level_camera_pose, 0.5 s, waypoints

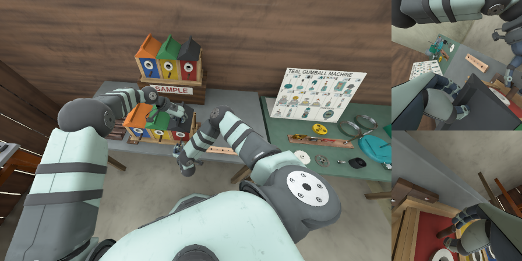R -86 689 338, 2 6 100, -65 76 -4, 29, tips 10 23 104, 18 64 105, 3 63 105, -8 34 54. L -84 540 402, 3 98 18, -99 1 11, 16, tips 12 -24 104, 20 -53 105, 5 -54 105, -8 -34 56. Base. Camera 1518, 0 85 53, 100 0 0
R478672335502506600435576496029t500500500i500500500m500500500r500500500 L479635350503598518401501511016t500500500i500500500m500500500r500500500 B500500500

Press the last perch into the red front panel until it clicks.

R479669331504507600435576497029t500501500 L478638350502598518401500511001t503495499i500503499m500500501
